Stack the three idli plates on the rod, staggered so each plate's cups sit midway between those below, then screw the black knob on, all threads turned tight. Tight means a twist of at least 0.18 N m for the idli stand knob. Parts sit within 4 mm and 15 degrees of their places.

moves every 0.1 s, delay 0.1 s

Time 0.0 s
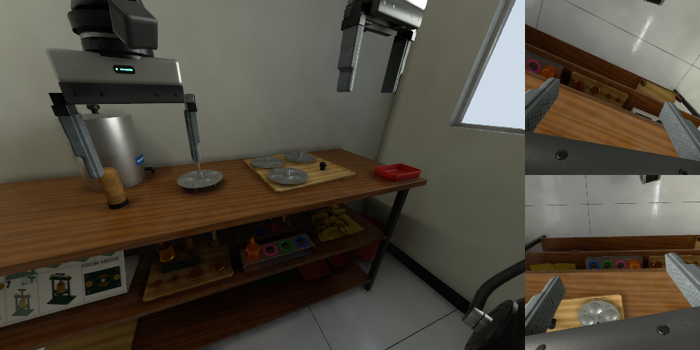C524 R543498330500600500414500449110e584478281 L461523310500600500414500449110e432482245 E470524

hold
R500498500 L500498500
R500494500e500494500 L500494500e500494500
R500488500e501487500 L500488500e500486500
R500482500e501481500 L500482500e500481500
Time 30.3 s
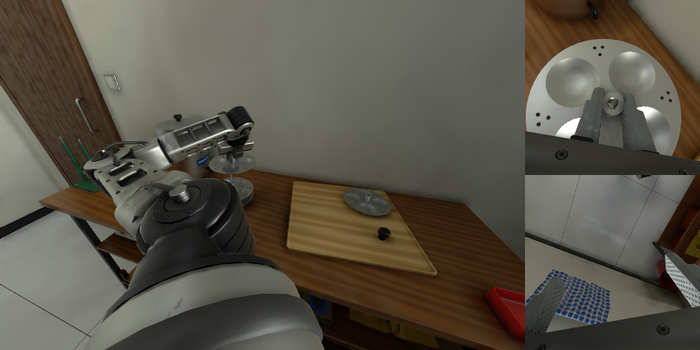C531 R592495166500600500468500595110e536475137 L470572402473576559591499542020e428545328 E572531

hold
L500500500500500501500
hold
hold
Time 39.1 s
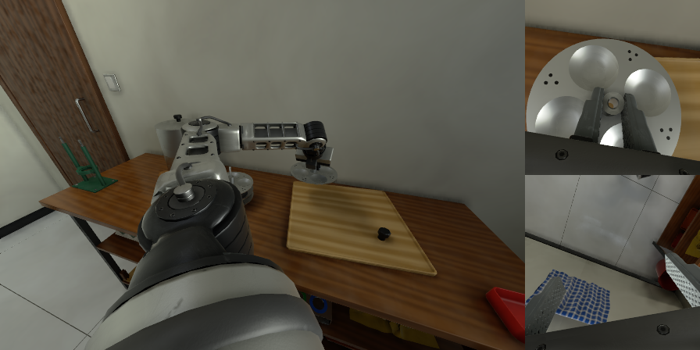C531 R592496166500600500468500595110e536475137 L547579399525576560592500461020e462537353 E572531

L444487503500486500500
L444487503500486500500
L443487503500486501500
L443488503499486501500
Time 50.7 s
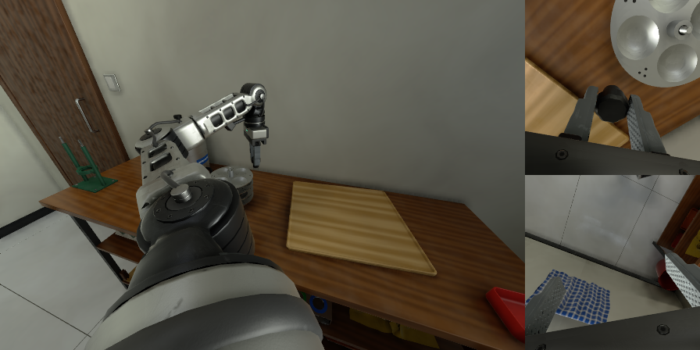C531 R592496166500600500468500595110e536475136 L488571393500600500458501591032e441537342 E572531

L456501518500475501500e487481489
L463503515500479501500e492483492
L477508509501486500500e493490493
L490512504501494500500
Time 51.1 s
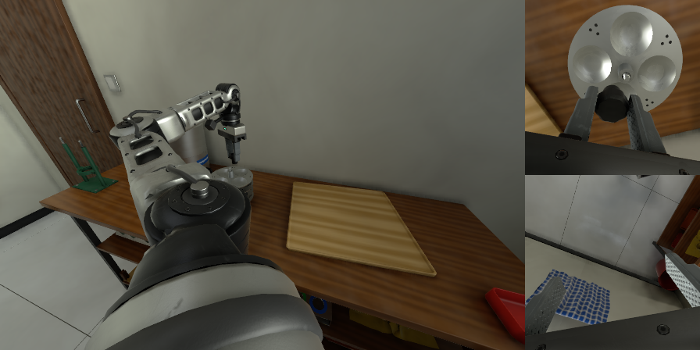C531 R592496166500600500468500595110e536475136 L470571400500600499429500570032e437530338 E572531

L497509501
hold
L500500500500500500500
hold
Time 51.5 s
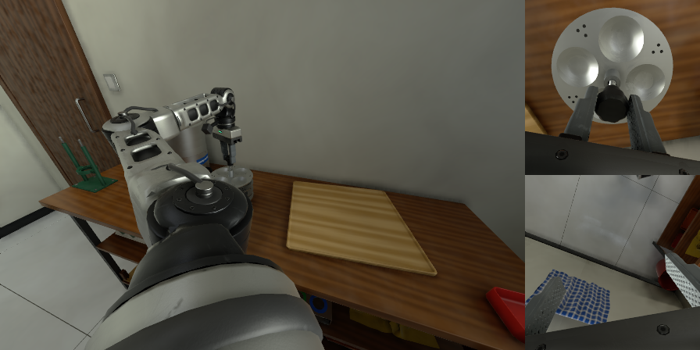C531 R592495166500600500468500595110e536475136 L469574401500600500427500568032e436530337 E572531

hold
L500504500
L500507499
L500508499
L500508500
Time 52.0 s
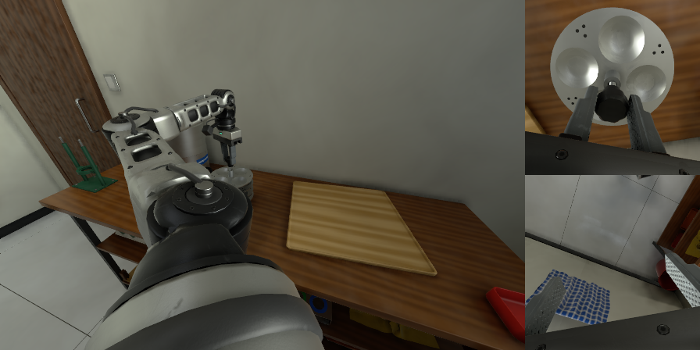C531 R592495166500600500468500595110e536475136 L469576401500600500427500568032e436530337 E572531

L500511500
L500514500
L500515500
L499514500498500501500
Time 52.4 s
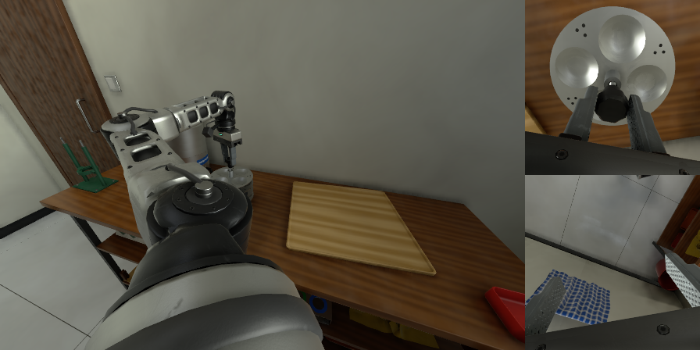C531 R592496166500600500468500595110e536475137 L469576401501600502427499568033e435530338 E572531

L499513499
hold
L499512499
L499507499
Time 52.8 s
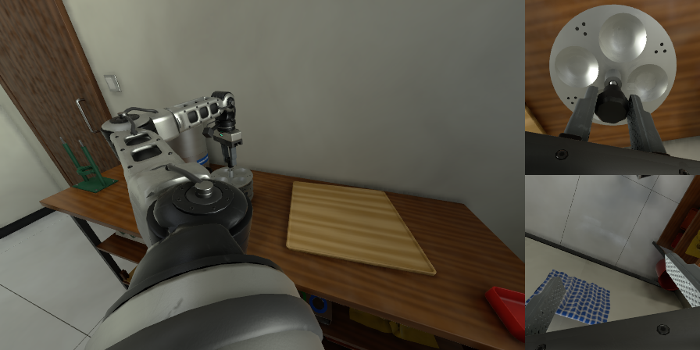C531 R592496166500600500468500595110e536475137 L469576401501600502427499568032e436530337 E572531

L499501499
L499496499
L499493499
L500494499
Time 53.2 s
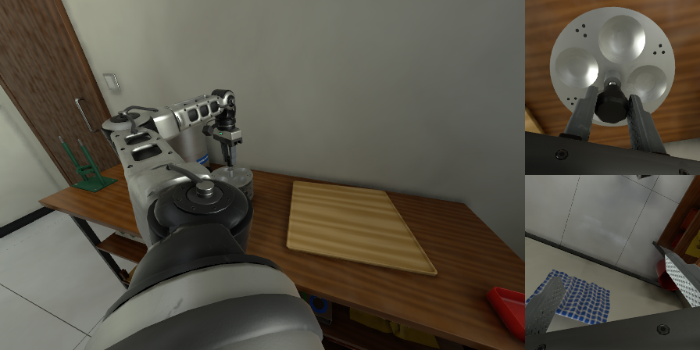C531 R592495166500600500468500595110e536475136 L469575401500600500427500568032e436530337 E572531

hold
hold
L498500499504501497500
L497501498507502494500
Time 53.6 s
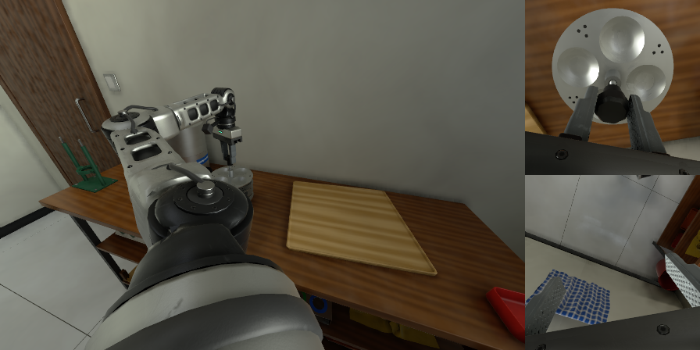C531 R592495166500600500468500595110e536475136 L469574400501600502427500569032e435529336 E572531

L498502498505502495500
L500504500e496504496
L501506500e500505501
L500506500
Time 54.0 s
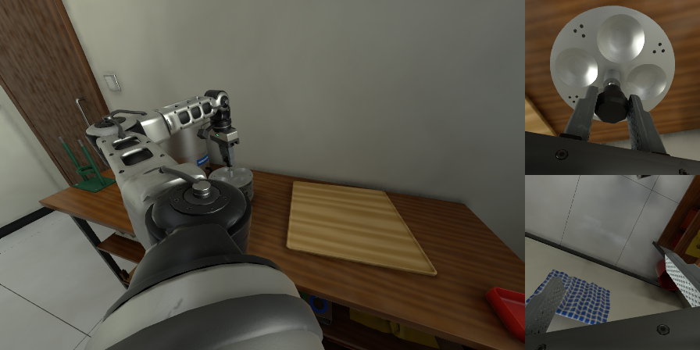C531 R592495166500600500468500595110e536475136 L468576400506600507428500570032e432531333 E572531

L500507500
L500508500
L500506500
L499503500
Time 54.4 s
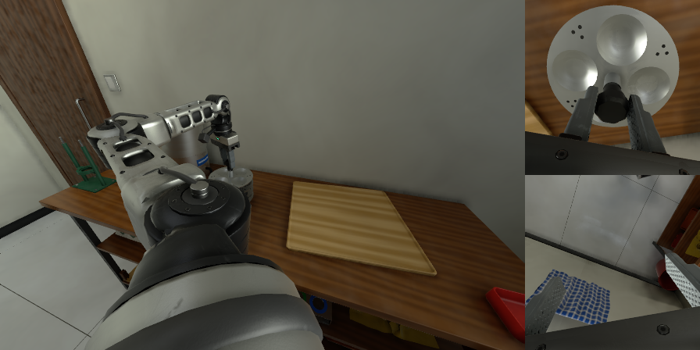C531 R592496166500600500468500595110e536475136 L468579400506600506428500570032e432532333 E572531

hold
hold
L499503501500523501500
L499504501500546501500e503502503
L499504502501555501500e503504503
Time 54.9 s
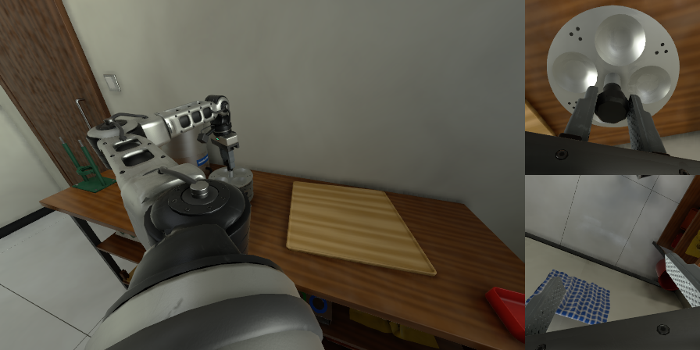C531 R592496166500600500468500595110e536475137 L468579400507600506438500579032e432532333 E572531

L499504502501556501500e505505506
L499504503501557500500
L499504503501557500500
L499504503501556500500e507501506
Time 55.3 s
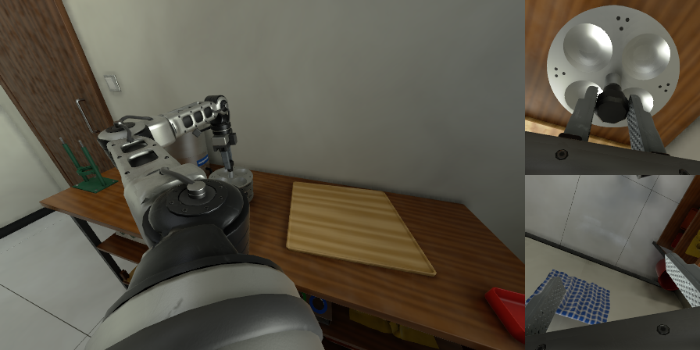C531 R592496166500600500468500595110e536476136 L468579401509600499516500599032e434534336 E572531

L500504503501556500500e508501507
L500504503501557500500e508500507
L500504503501557500500e506501505
L500504503501556500500e505501504
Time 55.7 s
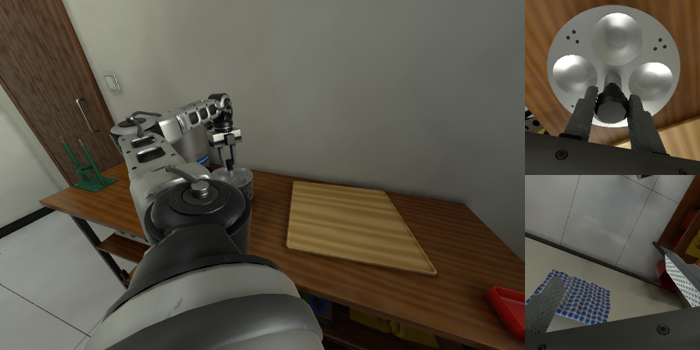C531 R592495166500600500468500595110e536475137 L468578401505600492585500553032e438532339 E572531

L501504503501556500500e505499504
L501504503501556499500e503499502
L501504502501556499500e501501502
L501504502500557499500
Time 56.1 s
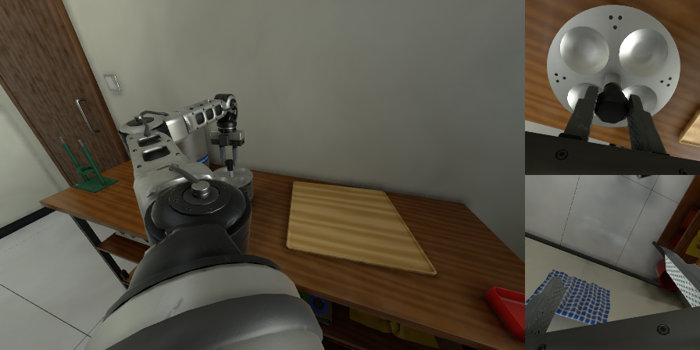C531 R592496166500600500468500595110e536475137 L469579401498600491596499473032e440532341 E572531

L501504501500557499500
L501505501500557500500
L501504501500556500500e496501497
L501504501500556499500e493502494
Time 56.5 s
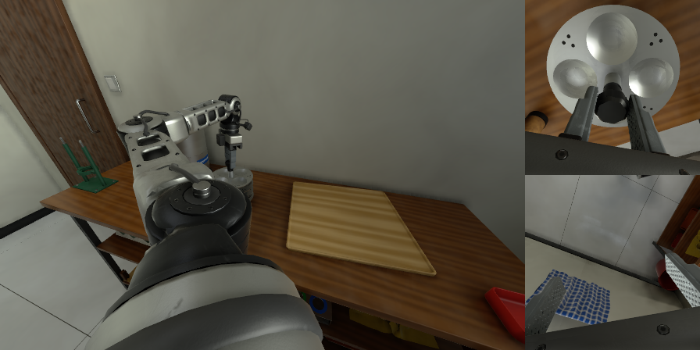C531 R592496166500600500468500595110e536476137 L469579401492600495544499410032e439532341 E572531

L501504500500557499500e493502495
L501504500500557500500
L501504500500557500500
L501504500499557500500e492500492
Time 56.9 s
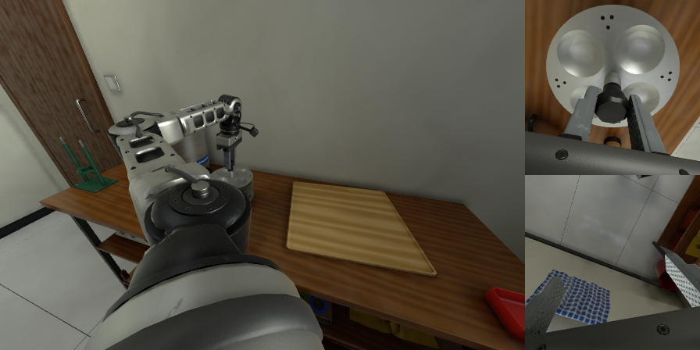C531 R592496166500600500468500595110e536475137 L469579401491600503463499407032e436532338 E572531

L500504500499557500500e492503492
L500504500499556500500e493502493
L500504500499556500500e494502494
L500504500500557500500e495502495
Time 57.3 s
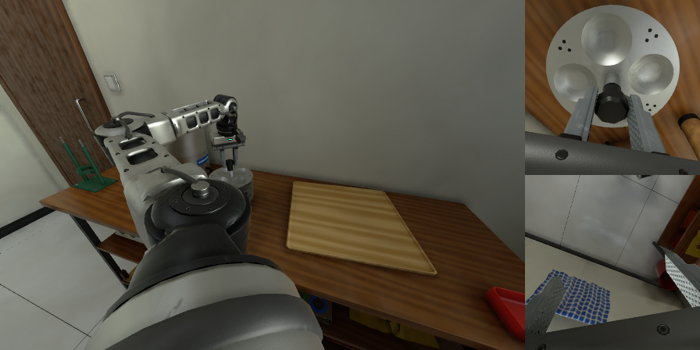C531 R592496166500600500468500595110e536475137 L469579400497600509403500475032e432532334 E572531

L500504500500553500500e496503496
L500504500500534501500
hold
hold
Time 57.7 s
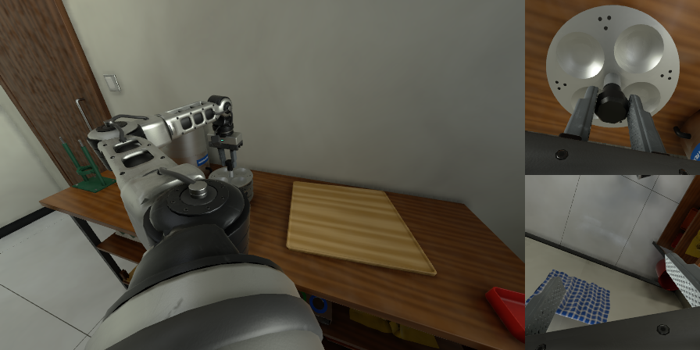C531 R592496166500600500468500595110e536475137 L468579400503600509406499534032e432533333 E572531

hold
L500504500499501501513
hold
L500502501500500500500
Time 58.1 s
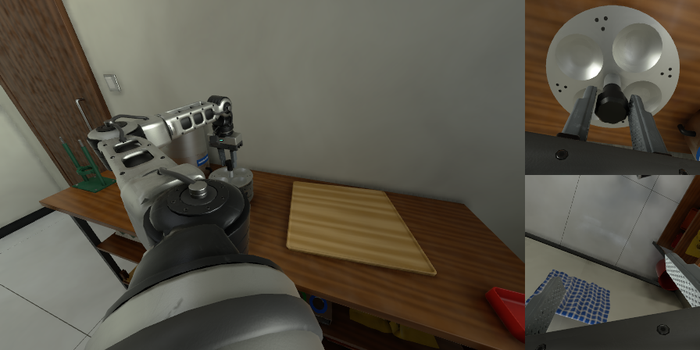C531 R592496166500600500468500595110e536475136 L468580400502600508407499536045e432533333 E572531

L500500500
L500499500500487500500
L500499501498465500500
L500499501496450500500e507499507
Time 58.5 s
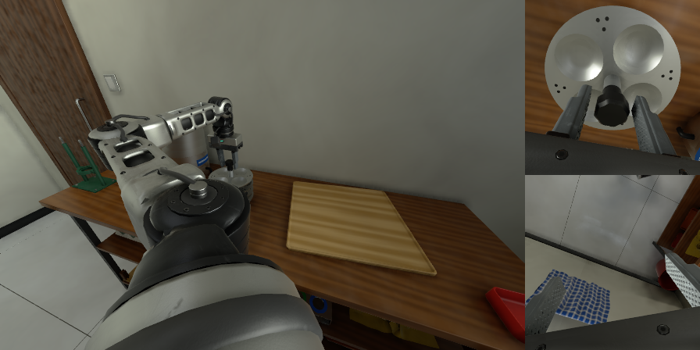C531 R592496166500600500468500595110e536475136 L468580400502600508404500529045e432533333 E572531

L500498501496445500500
L500498501497444499500
L500499501497443498500e505502505
L501499501498444498500
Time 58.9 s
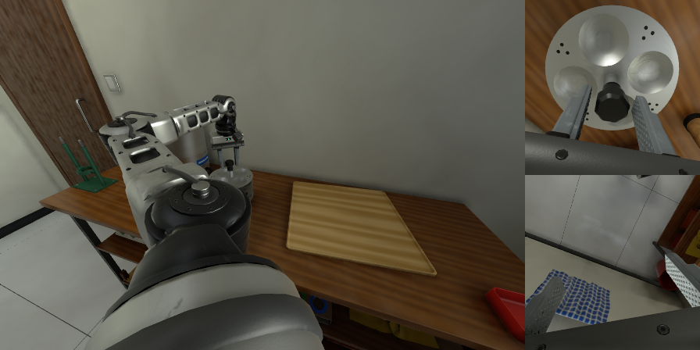C531 R592496166500600500468500595110e536475136 L468579400498600502412500452045e435532336 E572531

L501500501499444499500
L500500500500444500500e500501500
L500500500501444500500
L500500500501444500500
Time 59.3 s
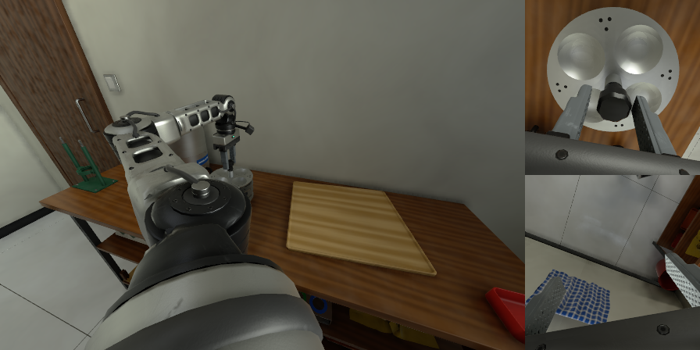C531 R592496166500600500468500595110e536475136 L469579401500600500478500403045e436532337 E572531

L500500500500444500500e500501500
L500500500500444500500
L500500500500444500500
L500500500500444500500
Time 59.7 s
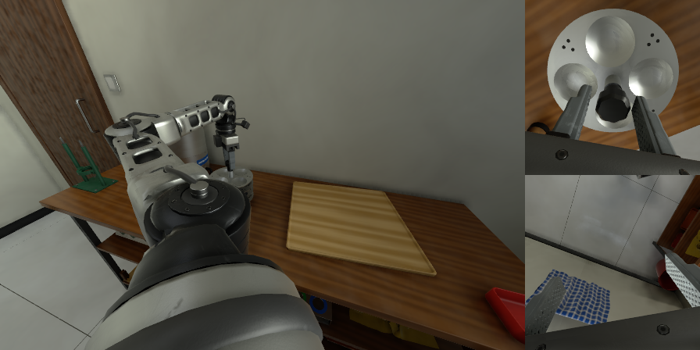C531 R592496166500600500468500595110e536476136 L469579401500600500558500419045e436532337 E572531

L500500500500444500500e500502500
L500500500500443500500
L500500500500443500500
L500500500500444500500e500499500
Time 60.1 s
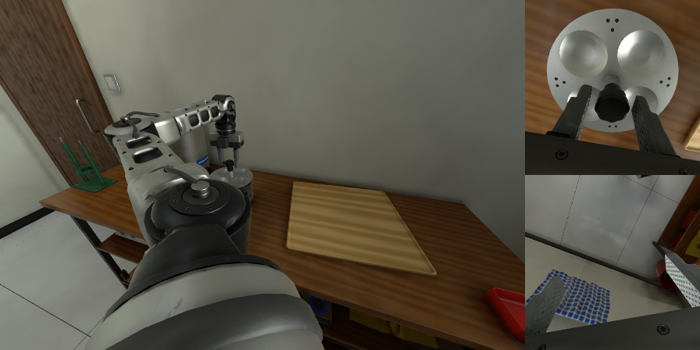C531 R592496166500600500468500595110e536476136 L469579401500600500599500490045e436532337 E572531

L500500500500444500500
L500500500500444500500e500500500
L500500500500444500500
L500500500500444500500e499501499
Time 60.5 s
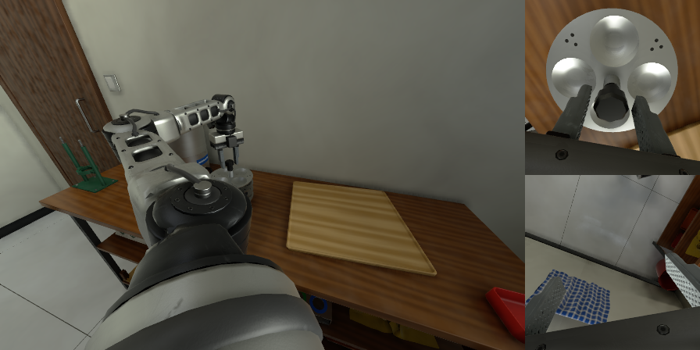C531 R592496166500600500468500595110e536475136 L469579401500600500574500568045e436531337 E572531

L500500500500444501500
L500500500500444501500
L500500500500444500500e500500500
L500500500500457500500
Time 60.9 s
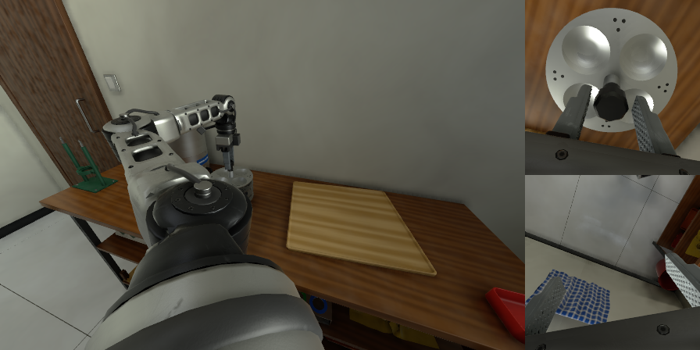C531 R592496166500600500468500595110e536475136 L469579401500600500498500600045e436531337 E572531

L500500500500479500500
L500500500
hold
hold
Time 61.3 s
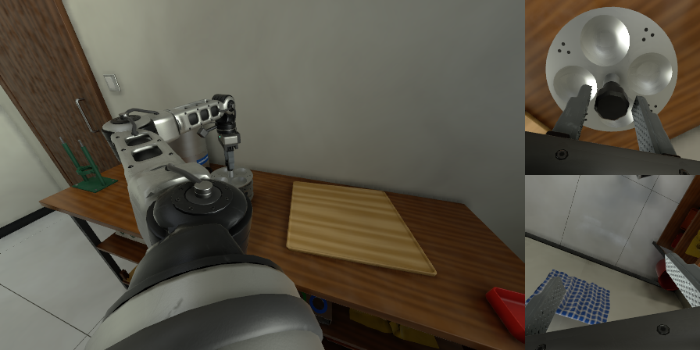C531 R592496166500600500468500595110e536475136 L469579401500600500460500591045e436531337 E572531

L500500500500500500460
L500500500500500500460
L500500500500500500467
hold
L500501500500513500500
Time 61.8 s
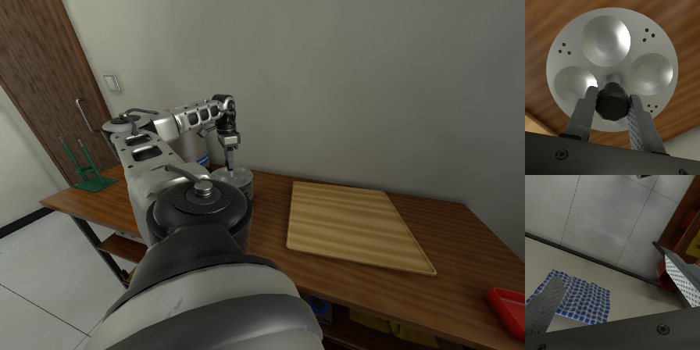C531 R592496166500600500468500595110e536475136 L469579401500600500460500591032e436531337 E572531

L500502500500535500500e500501500
L499503501500550500500
L499504501499556500500e501503501
L499504501500557500500e500504501
